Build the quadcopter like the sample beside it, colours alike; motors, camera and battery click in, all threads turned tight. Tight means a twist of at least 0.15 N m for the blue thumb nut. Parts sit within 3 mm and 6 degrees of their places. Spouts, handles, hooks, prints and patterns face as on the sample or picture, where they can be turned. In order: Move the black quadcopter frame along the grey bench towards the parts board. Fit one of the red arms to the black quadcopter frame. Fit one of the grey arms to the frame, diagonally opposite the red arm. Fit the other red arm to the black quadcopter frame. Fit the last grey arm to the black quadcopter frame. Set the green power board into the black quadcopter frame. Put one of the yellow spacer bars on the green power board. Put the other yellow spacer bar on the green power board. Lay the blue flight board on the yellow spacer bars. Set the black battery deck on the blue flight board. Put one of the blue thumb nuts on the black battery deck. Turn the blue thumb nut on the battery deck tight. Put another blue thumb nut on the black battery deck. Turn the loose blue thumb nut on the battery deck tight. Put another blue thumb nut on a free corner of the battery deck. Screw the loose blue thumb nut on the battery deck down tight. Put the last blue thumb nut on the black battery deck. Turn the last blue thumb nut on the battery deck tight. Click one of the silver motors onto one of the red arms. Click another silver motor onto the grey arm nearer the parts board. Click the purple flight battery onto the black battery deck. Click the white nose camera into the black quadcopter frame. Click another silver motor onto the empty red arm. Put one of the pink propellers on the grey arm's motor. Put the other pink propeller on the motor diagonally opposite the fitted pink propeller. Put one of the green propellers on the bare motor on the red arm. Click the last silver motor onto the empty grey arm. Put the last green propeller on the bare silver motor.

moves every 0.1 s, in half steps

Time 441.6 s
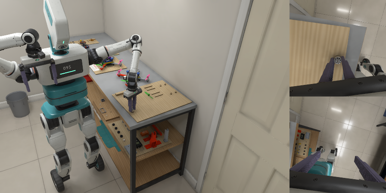C533 R371658513500600500420500440128e298610508 L484751593500600500433500426026e488645658

L501488502e498532528
L500478510e491524533
L500472529500498500500e478558564
L501472548e461614588
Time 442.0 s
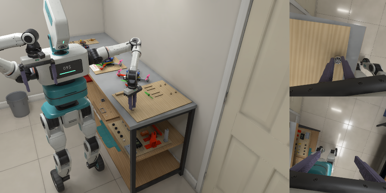C533 R371658512500600500420500440128e298610508 L485747596500600499434500425026e485655668

L499478562500496500500e443646586
L500484570502494499500e430634571
L501490579503494501500e423600558
L501488589503494501500e414582552
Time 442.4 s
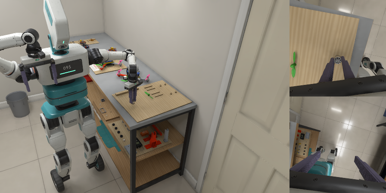C533 R371658513500600500420500440128e298610508 L485742610500600498436498423026e470684685

L502486605503494501500e402570551
L502486613503492501500e398554546
L501486614503492501500e404518547
L500484612504492499500e410500545
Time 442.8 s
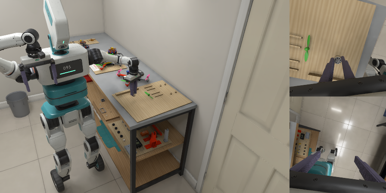C533 R371658513500600500420500440128e298610508 L485740631499600498441498420026e448696695

L502484613503492498500e415500532
L504484611502492499500
L503484610503492501500
L501484611503494501500
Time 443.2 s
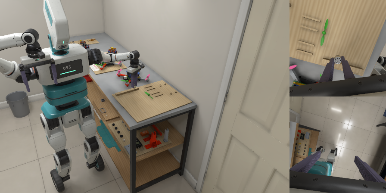C533 R371658513500600500420500440128e298610508 L485736658500600499447499415026e430697701

L502484613502494499500
L504484611502492499500
L503484610503492501500
L503484610503492501500
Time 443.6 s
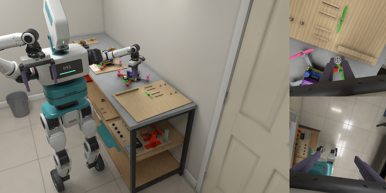C533 R371658513500600500420500440128e298610508 L485733682499600499451499413026e420695703

L503484610502492499500
L504484611502492499500
L504486611502492499500
L506488610502492499500e505480507
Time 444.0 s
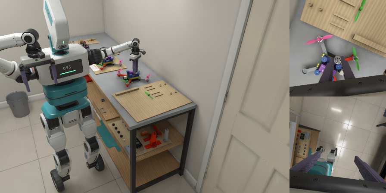C533 R371658513500600500420500440128e298610508 L485729706499600499457499410026e416690705

L506492610502494499500e515488504
L506498610502494499500e521492502
L504506611503492501500e528490502
L505520609504492499500e533492502
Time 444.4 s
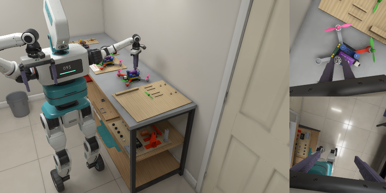C533 R371658513500600500420500440128e298610508 L486729727500600498461498408026e420687705

L506536603504494499500e532492500
L505544589503494498500e534492501
L505542574504494499500e537496497
L506534554e534504493
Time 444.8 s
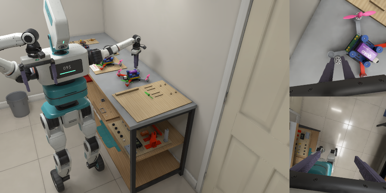C533 R371658513500600500420500440128e298610508 L486738749499600498467498406026e428686705

L506524537502498499500e530506491
L506516523e523504494
L504508512
L503502505503500501500
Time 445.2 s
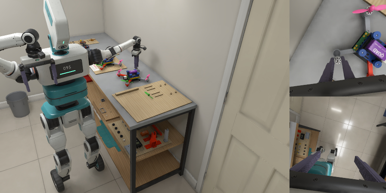C533 R371658513500600500420500440128e298610508 L486742755500600498468499405026e433686704

L501500502
hold
hold
L509502496
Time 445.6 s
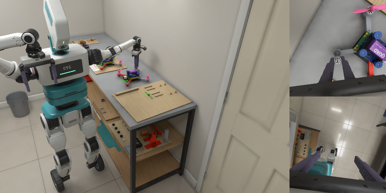C533 R371658513500600500420500440128e298610508 L487742755500600500468499405026e433686704

L519506492
L522510492
L517512493
L509512496
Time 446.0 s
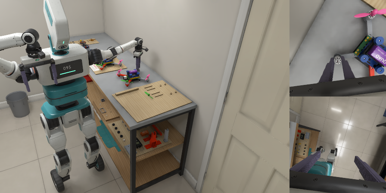C533 R371658513500600500420500440128e298610508 L490744754500600500468499405026e436687703

L502514499
L500514500
L500516500
L500516500
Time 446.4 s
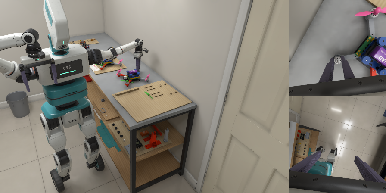C533 R371658513500600500420500440128e298610508 L491747753500600500468500405026e436688703

L500518500
L500522500
L500530500
L500534500
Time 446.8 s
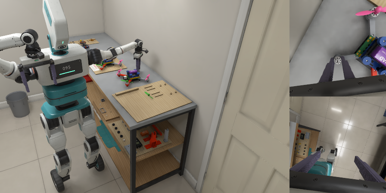C533 R370658512500600500420500440128e298610508 L491748753500600501468501405027e436688703

L500536500
hold
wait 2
L498524501
L498516501
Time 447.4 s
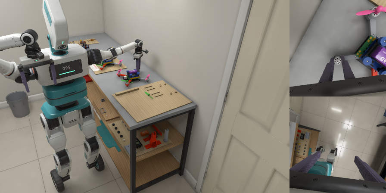C533 R370659512500600500420500440128e298610508 L491748753500600501468501405026e436688703

L498508501
L500500500
L500496500
L500494500
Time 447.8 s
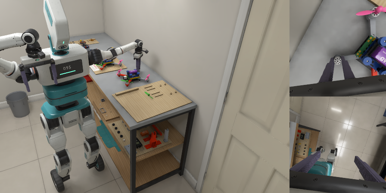C533 R371658513500600500420500440128e298610508 L491748754500600500468500405026e435688703

hold
hold
hold
hold
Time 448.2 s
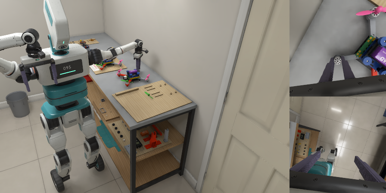C533 R371658513500600500420500440128e298610508 L491748754500600500468500405026e435688703

L499500498e509504496
L499502498
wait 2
L499502498498500501510
L499502498498500501509
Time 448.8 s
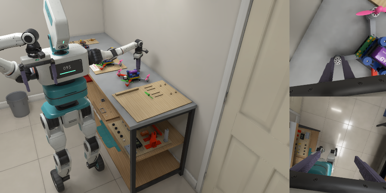C533 R371658513500600500420500440128e298610508 L491748754500600500468500405026e436689703

hold
hold
hold
hold
hold
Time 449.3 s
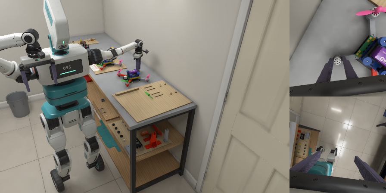C533 R371658513500600500420500440128e298610508 L491748753500600499468499405035e437689703

hold
L500488500
L500474500
L502454492500502500500
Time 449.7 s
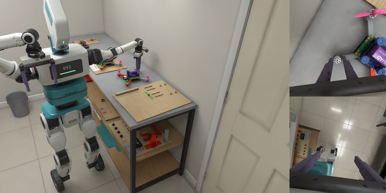C533 R371658513500600500420500440128e298610508 L491745753499600499468499405035e436688703

L505438479500504500500
L512442448500510500500
L519458419500516500500e481522496
L524472401499518498500e489534491
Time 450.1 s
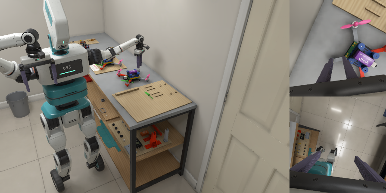C533 R371658513500600500420500440128e298610508 L494733740500600500460500409035e433688704

L523482396498518501500e496534488
L524496394498518501500e498528489
L525506393498520501500e499522491
L525514393497520499500e503520491
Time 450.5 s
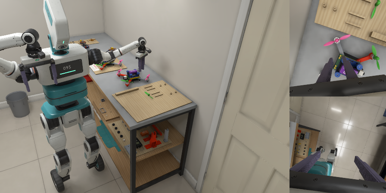C533 R371658513500600500420500440128e298610508 L499732717500600501447501415035e432694702

L524518394497520499500e509520489
L524520394497520499500
L525520393498520501500
L528518393498520501500e526502492
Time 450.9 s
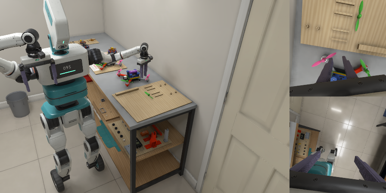C533 R371658513500600500420500440128e298610508 L504737694500600501435501424035e435698699

L527518394497518499500e528488498
L525518395497518499500
L525518395497520499500
L525518395497520499500
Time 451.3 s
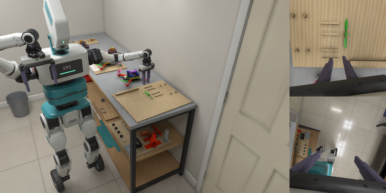C533 R371658513500600500420500440128e298610508 L510740671500600501424500435035e442696697

L524518398497518499500
L522516412498516501500
L519512429500514500500
L512508448499510498500
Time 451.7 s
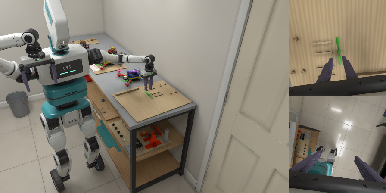C533 R371658513500600500420500440128e298610508 L514744654500600501417500444035e453694694

L507506464497506499500
L504504478497504499500
L504502488
hold
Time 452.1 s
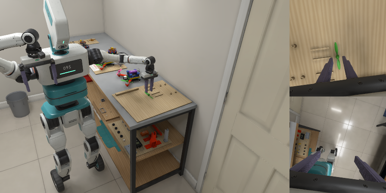C533 R371658513500600500420500440128e298610508 L515744649500600500416500446035e456694692

hold
hold
L500500500500500500495
hold
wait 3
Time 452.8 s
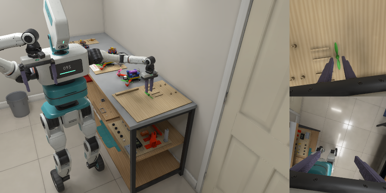C533 R371658513500600500420500440128e298610508 L515744649500600500416500446030e456694692

hold
L500504500
L502512499
L502522499
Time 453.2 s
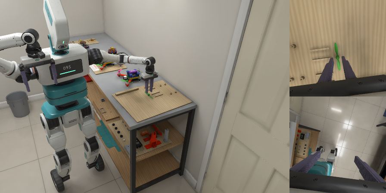C533 R371658513500600500420500440128e298610508 L515745649500600500416500446030e456694692

L502530499
L500532500
L500526500
L500516500
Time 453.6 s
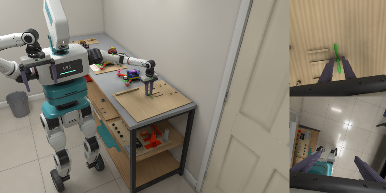C533 R371658513500600500420500440128e298610508 L515752649500600500416500446030e455695692

L500510500
L500506500
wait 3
L500500500500500500470
hold
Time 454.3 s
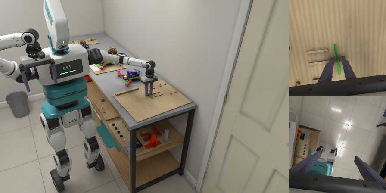C533 R371658513500600500420500440128e298610508 L515753649500600500416500446030e455695692

hold
hold
hold
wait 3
L500488500
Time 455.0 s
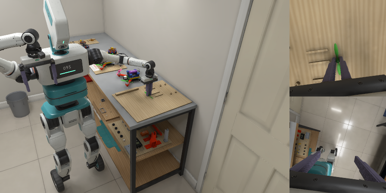C533 R371658513500600500420500440128e298610508 L515753649500600500416500446015e455695692

L499474503
L496456512500498500500
L492444527500496500500
L485450559500490500500
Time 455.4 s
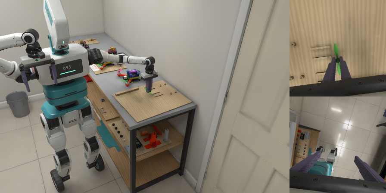C533 R371658513500600500420500440128e298610508 L515744652500600499417500444015e454694693

L477466589501484502500
L471478603501482502500
L472482604501480502500
L472482604503480501500
